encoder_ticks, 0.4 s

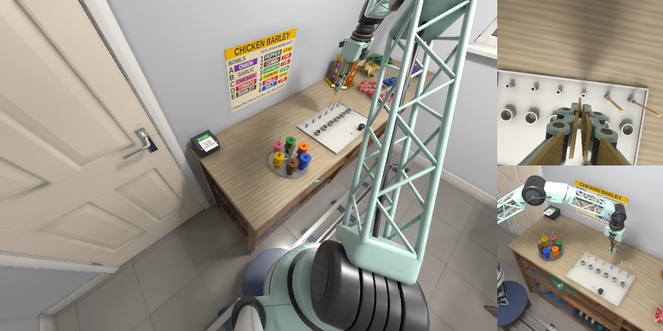R joints 23 54 59 0 66 -57, 960 -387 205, 1 0 -100, 57 -82 1, 4. Torso joints 166. Base. Camera 53 205 736, 58 -4 -82, -7 -100 0
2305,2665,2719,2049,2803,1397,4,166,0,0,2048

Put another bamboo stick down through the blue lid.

2293,2551,2925,2049,2715,1410,0,166,0,0,2048
